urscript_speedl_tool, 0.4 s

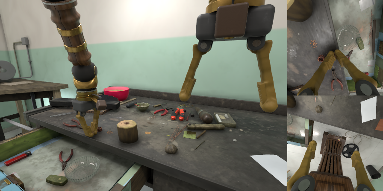R 124 60 227, 0 100 0, 87 0 -49, 100. L -184 244 467, 0 100 0, -47 0 -88, 0. Camera 259, 0 24 97, 100 1 0

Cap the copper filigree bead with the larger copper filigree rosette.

speedl(in_tool([0.000, 0.000, 0.000, 0.00, 0.00, 0.00]), a=5) # right
rq_move(0) # right
speedl(in_tool([0.000, -0.005, -0.030, 0.02, 0.02, -0.71]), a=5) # left
rq_move(255) # left
